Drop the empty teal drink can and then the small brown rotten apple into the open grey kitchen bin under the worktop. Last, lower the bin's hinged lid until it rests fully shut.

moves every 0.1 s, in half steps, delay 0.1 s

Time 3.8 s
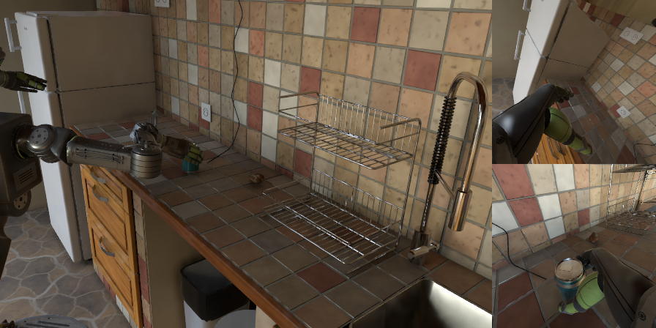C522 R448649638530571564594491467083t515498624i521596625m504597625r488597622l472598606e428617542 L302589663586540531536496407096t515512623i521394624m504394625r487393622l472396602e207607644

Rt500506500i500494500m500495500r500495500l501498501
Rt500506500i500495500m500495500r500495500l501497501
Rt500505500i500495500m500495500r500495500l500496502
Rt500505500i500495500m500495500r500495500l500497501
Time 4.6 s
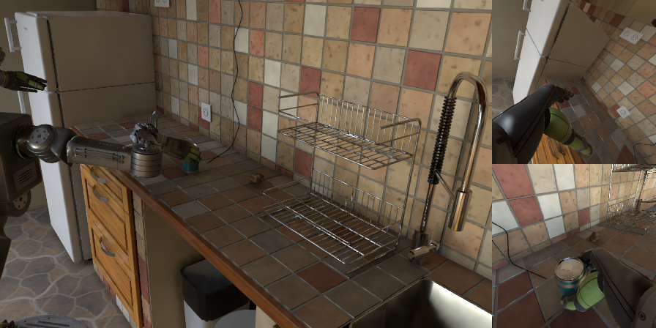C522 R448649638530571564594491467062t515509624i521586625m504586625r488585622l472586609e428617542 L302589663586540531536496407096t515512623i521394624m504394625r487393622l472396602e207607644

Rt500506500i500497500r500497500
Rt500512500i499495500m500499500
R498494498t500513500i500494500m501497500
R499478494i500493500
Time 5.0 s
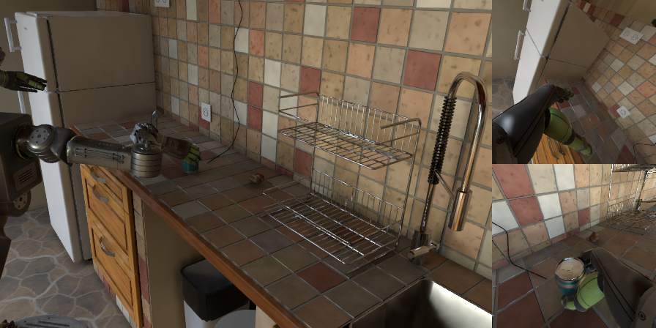C522 R448649638530571564594491467060t515510624i521586625m504586625r488581622l473582609e428617542 L302589663586540531536496407096t515512623i521394624m504394625r487393622l472396602e207607644

R501460484i500492500m500495499r500498500l500499500
R507448457502504498500
R515448428504510499500t501511499
R520468406504518501500t501512499
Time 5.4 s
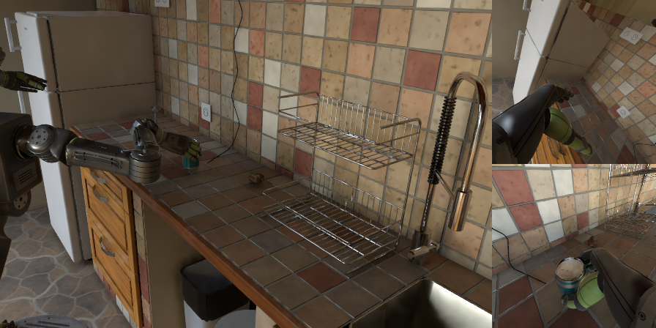C522 R449642634530570564594490466060t515510625i521585625m504585625r488580622l472582609e427622538 L302589663586540531536496407096t515512623i521394624m504394625r487393622l472396602e207607644

R520492398504522501500e462562437
R520504396506524501500e455560431
R520506396506524499500e450554436
R518504395504524499500e447548440
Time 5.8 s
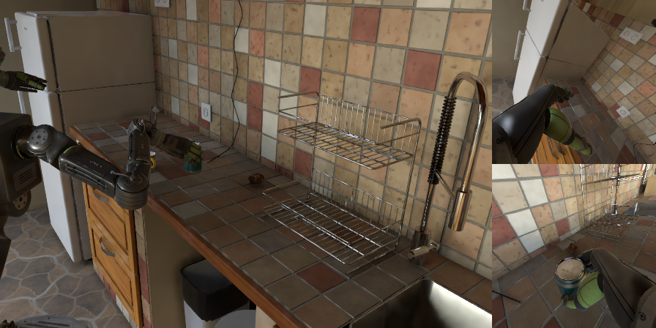C522 R454639613539569561588493453059t515510625i521585625m504585625r488580622l472581609e419636525 L302589663586540531536496407096t515512623i521394624m504394625r487393622l472396602e207607644

R517502393504526501500e447540444
R516500395504526501500e445534450
R513500399504526499500e443532451
R511500398502526498500e442526455
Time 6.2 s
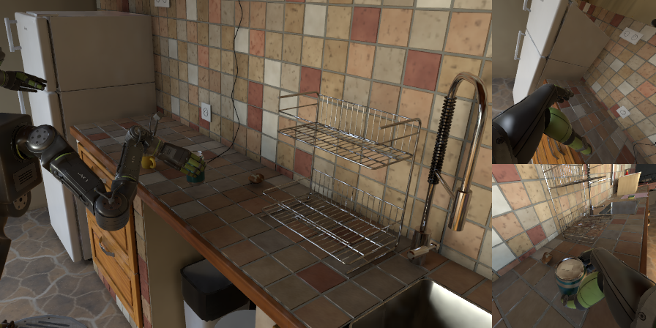C522 R459640590549567556578495437059t515510625i521585625m504585625r488580622l472581609e407645513 L302589663586540531536496407096t515512623i521394624m504394625r487393622l472396602e207607644

R510498396502526498500e443524459
R508498395504526499500e442522463
R504498396504528499500e444518468
R500496394504530499500e443516471
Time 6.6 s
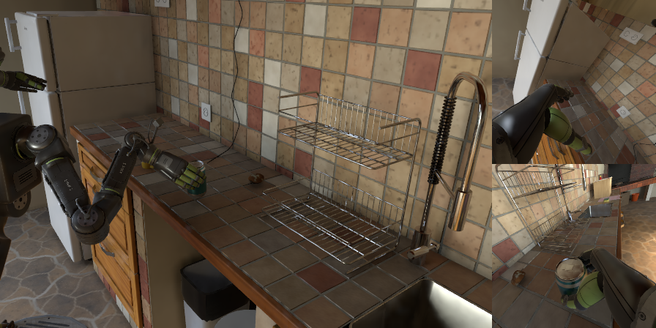C522 R462640564561565546562497422059t515510625i521585625m504585625r488580622l472581609e391652502 L302589663586540531536496407096t515512623i521394624m504394625r487393622l472396602e208607644

R497496391506530499500e442514473
R492496394506530499500e444514476
R485496397507532497500e446512482
R478500399505534497500t499512499m501497500e444514484
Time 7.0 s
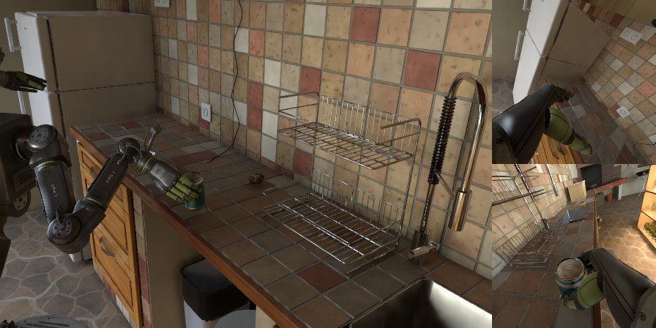C522 R461639540570563534543500410059t515510625i521585625m504585625r488580622l472581609e379655497 L302589663586540531536496407096t515512623i521394624m504394625r487393622l472396602e208607644

R474508400503534497500e439514487
R468524409500532500500e437516491
R465544425495530503500e436516493
R468570450488526508500e443516498
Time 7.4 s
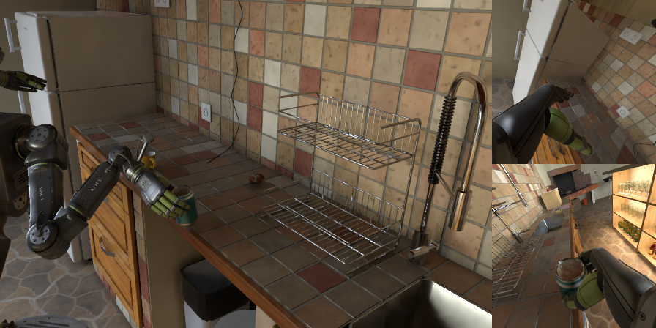C522 R455643519577562517521502402059t514510625i521585625m504585625r488580622l472581609e365658494 L302589662586540532536496407096t515512623i521394624m504394625r487393622l472396602e208607644

R470588475481518512500e454516503
R475598503479510514500e466516507
R479598524477502513500e478516510
R477594540477496513500t501512499m500496500e485514513
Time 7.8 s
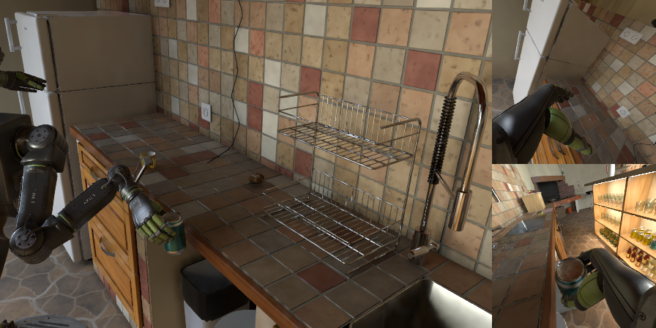C522 R450660513573568501509491401059t514510625i521585625m504585625r488580622l472581609e358661495 L302589662586540532536496407096t515512623i521394624m504394625r487393622l472396602e208607644

R475592550479492512500e489516514
R475588562482486508500e488518516
R477584571485478505500e488518516
R482576576489472502500e490512510
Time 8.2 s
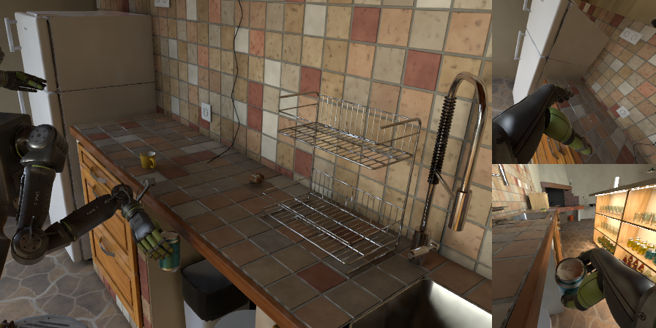C522 R444683525568573494518475405059t515510625i521585625m504585626r488580622l472581609e354666499 L302589663586540532536496407096t515512623i521394624m504394625r487393622l472396602e208607644

R486572575494466499500e489508506
R491568570498464498500e488500499
R493566562505462497500e489494494
R494570558509462498500e491492494
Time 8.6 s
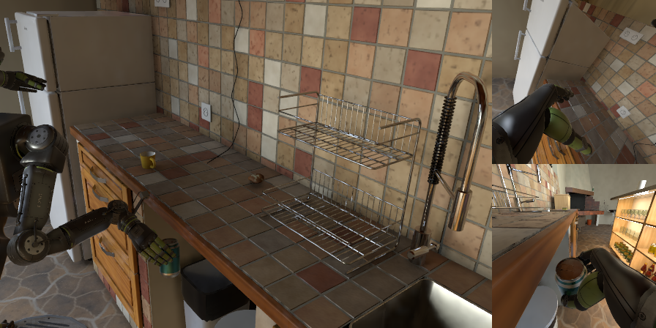C522 R442697539569573505537471412059t515510625i521585625m504585626r488580622l472581609e353667500 L302589663586540532536496407096t515512623i521394624m504394625r487393622l472396602e208607644

R493576560511464498500e496500499
R495578562512468501500e504508509
R500578566514472501500e512518519
R508576569512476501500t502512499e522526529
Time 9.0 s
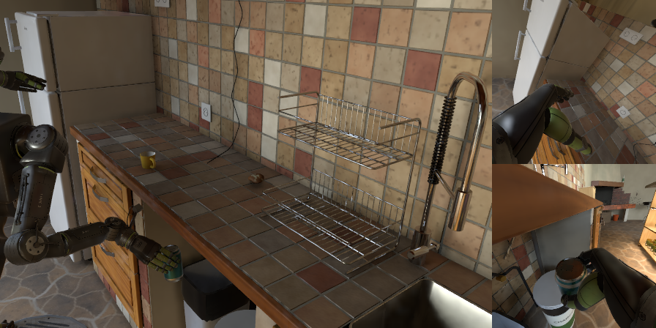C522 R442713552566570527558476423059t515510625i521585625m504585626r488580622l472581609e352667500 L302589663586540532536496407096t515512623i521394624m504394625r487393622l472396602e208607644

R515574573510480502500e532532540
R527568577507484504500e541536550
R534562581507486506500e545536559
R540554582505488505500e548534563
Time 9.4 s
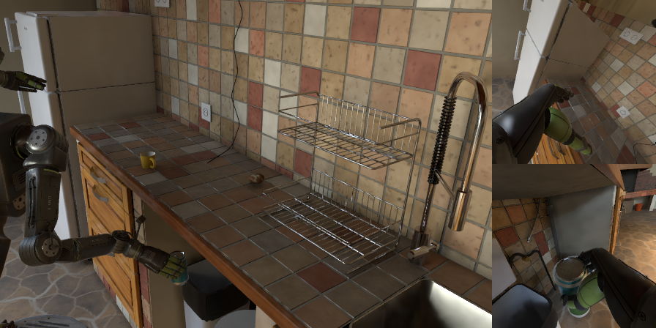C522 R446731571559568543571483431059t516510625i521585625m504585626r488580622l472581609e361676512 L302589663586540532536496407096t515512623i521394624m504394625r487393622l472396602e208607644

R542548581505490505500e549530568
R544546583505490507500e550526572
R545544585503492507500e550522580
R547544586503492507500
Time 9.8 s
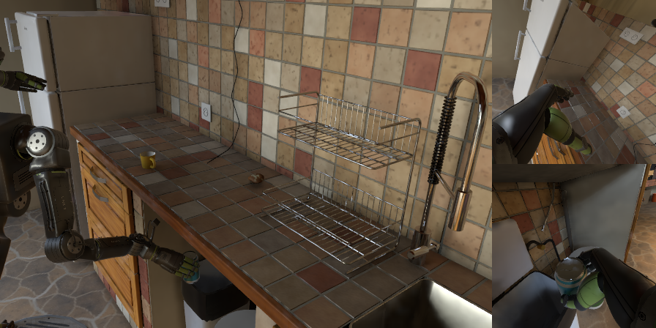C522 R455742589552569551576489436059t516510625i521585625m504585626r488580622l472581609e372682528 L302589663586540532536496407096t515512623i521394624m504394625r487393622l472396602e208607644

R547542588502492509500
R545540585500492510500
R545536585500492510500t499512499
R543530579500494510500
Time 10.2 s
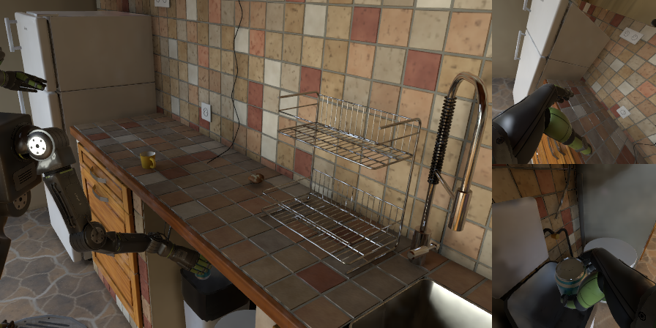C522 R465752608545571555581495441059t516510625i521585625m504585626r488580622l472581609e381683549 L302589663586540532536496407096t515512623i521394624m504394625r487393622l472396602e208607644

R537522567500494510500
R525512546500496508500
R515504526t500509500i500495500m500497500
R504500509500500502500t500503500i500498500m500499500
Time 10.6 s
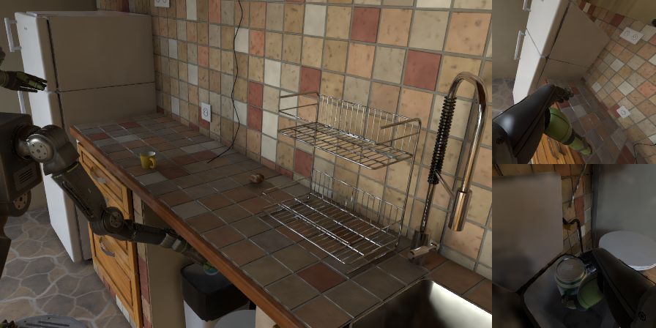C522 R472757621538573557583501444059t515510624i521585625m504585626r488580622l472581609e388680565 L302589663586540531536496407096t515512623i521394624m504394625r487393622l472396602e208607644

Rt500499500i500501500m500501500r500501500l500501500
Rt500497500i500503500m500503500r500504500l500504500
Rt500496500i500505500m500505500r500506500l500504500
Rt500489500i500510500m500510500r500514500l500512498
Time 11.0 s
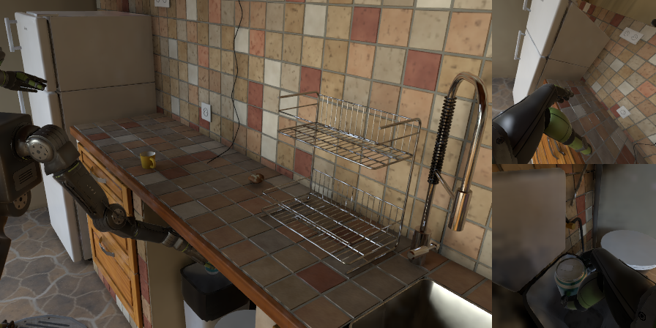C522 R472757622537573557583501444064t515508625i521587625m504587626r488582622l472584609e388680566 L302589663586540531536496407096t515512623i521394624m504394625r487393622l472396602e208607644

Rt500492500i500506500m500507500
Rl500507498
hold
hold
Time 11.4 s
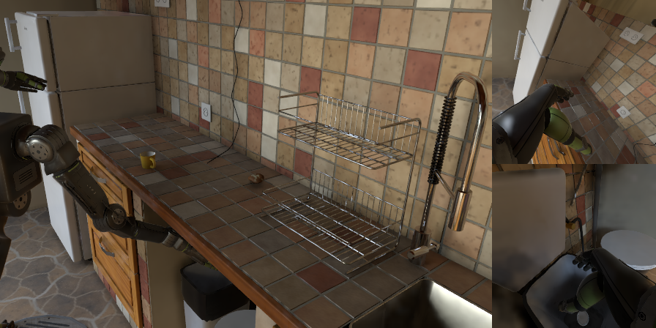C522 R472757622537573557583501444080t515499625i521594626m504595626r488595622l472595607e388680566 L302589663586540531536496407096t515512623i521394624m504394625r487393622l472396602e208607644

hold
hold
hold
hold
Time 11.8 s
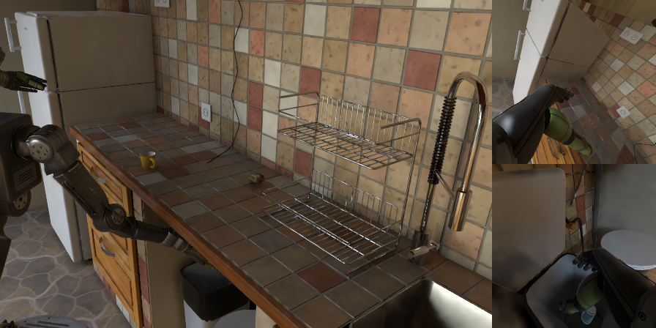C522 R472757622537573557583501444080t515499625i521594626m504595626r488595622l472595607e388680566 L302589663586540531536496407096t515512623i521394624m504394625r487393622l472396602e208607644

hold
hold
hold
hold
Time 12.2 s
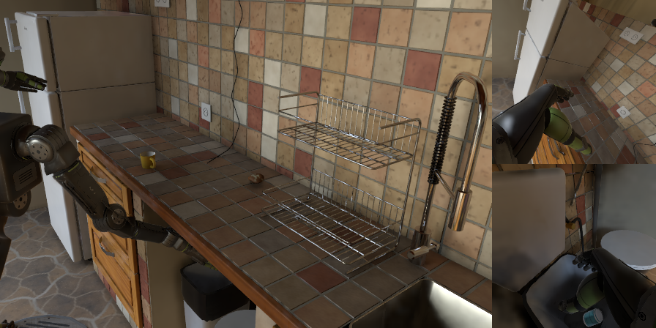C522 R472757622537573557583501444080t515499625i521594626m504595626r488595622l472595607e388680566 L302589663586540531536496407096t515512623i521394624m504394625r487393622l472396602e208607644

hold
hold
hold
hold
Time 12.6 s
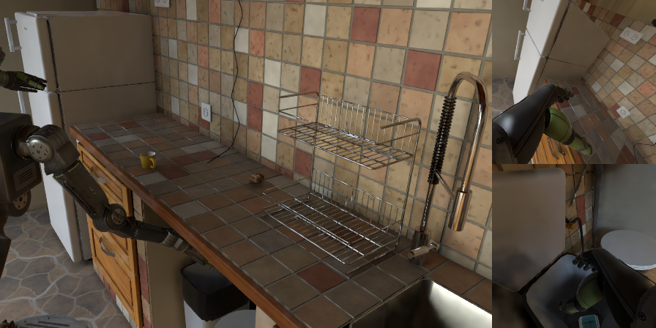C522 R472757622537573557583501444080t515499625i521594626m504595626r488595622l472595607e388680566 L302589663586540531536496407096t515512623i521394624m504394625r487393622l472396602e208607644

hold
hold
R493494486498500498500
R484490468499500494500
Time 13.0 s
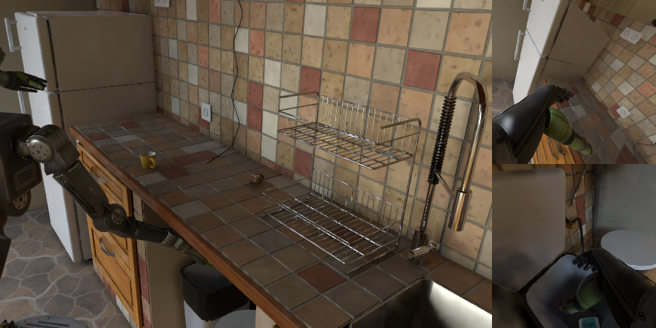C522 R472757622538573557583501444080t515499625i521594626m504595626r488595622l472595607e387680564 L302589663586540531536496407096t515512623i521394624m504394625r487393622l472396602e208607644

R470484440498502489500e477516417
R458474419499504487500
R452468408497504487500
R452460406497504487500
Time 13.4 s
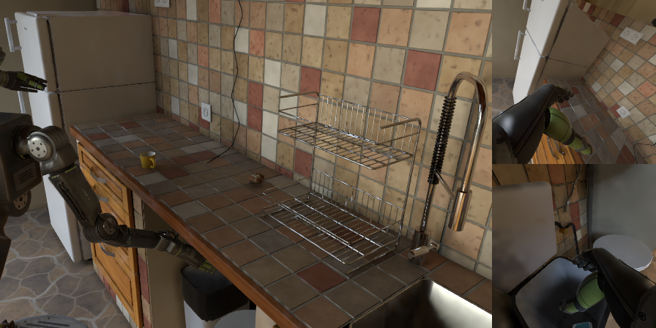C522 R467754611543572555582495443080t515499625i521594626m504595626r488595622l472595607e383683550 L302589663586540531536496407096t515512623i521394624m504394625r487393622l472396602e208607644

R452456408496502489500
R454454408496504491500e458480397
R456450409496504491500e461472404
R456448411495504493500e458468411
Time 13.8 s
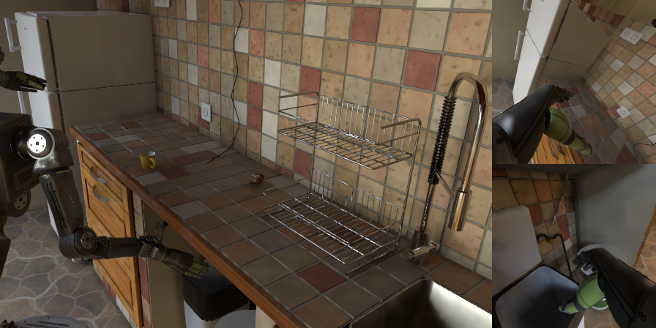C522 R456744588551570550579485441080t515499625i521594626m504595626r488595622l472595607e371679522 L302589663586540531536496407096t515512623i521394624m504394625r487393622l472396602e208607644

R459442414495506493500e456464419
R463438414495508495500e457460423
R466430417495510495500e458456430
R472426422493512494500e460456438
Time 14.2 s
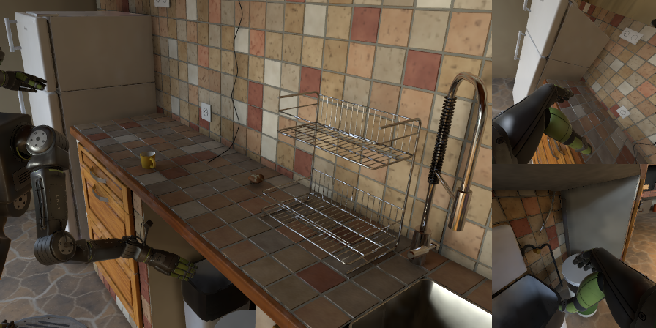C522 R448731569556570545576480438080t515499625i521594626m504595626r488595622l472595607e362671505 L302589663586540531536496407096t515512623i521394624m504394625r487393622l472396602e208607644

R480420428493516496500e468458448
R489416434490520498500e476460458
R496410440490524498500e484468468
R502406443490528498500e492476480
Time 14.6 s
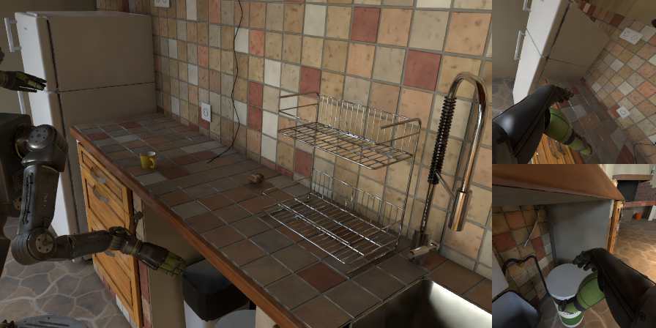C522 R445716555561571535568475432080t515499625i521594626m504595626r488595622l472595607e357664497 L302589663586540532536496407096t515512623i521394624m504394625r487393622l472396602e208607644

R505408448490534500500e498490491
R505412450492538500500e504500501
R503418449496538501500e507506506
R501420445500538502500e507506506
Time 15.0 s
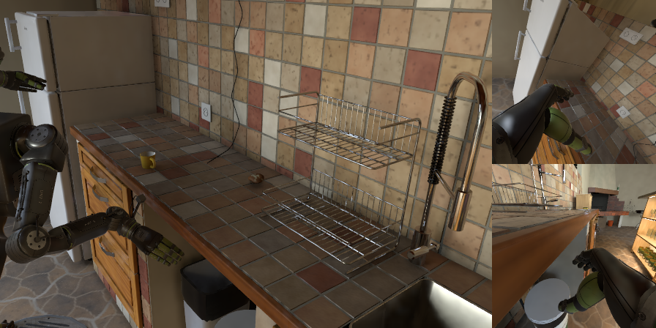C522 R445695541568573513548470418080t515499625i521594626m504595626r488595622l472595607e357661495 L302589663586540532536496407096t515512623i521394624m504394625r487393622l472396602e208607644

R499418436503538503500e506502501
R498418432509536504500e505494495
R504416431516528501500e502488490
R515412438521520498500e502484488
